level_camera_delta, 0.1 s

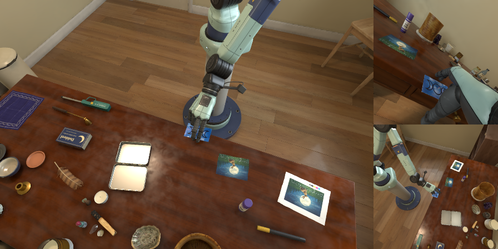R 45 672 390, -13 95 -28, -42 -31 -86, 96, tips 15 -12 123, 24 105 125, 6 102 126, -10 40 66, -21 39 60. Camera 1423, -2 85 52, 100 2 0

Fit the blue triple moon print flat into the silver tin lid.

R500499500499500500497t500505501i500495501m500495499r500500500l500500500
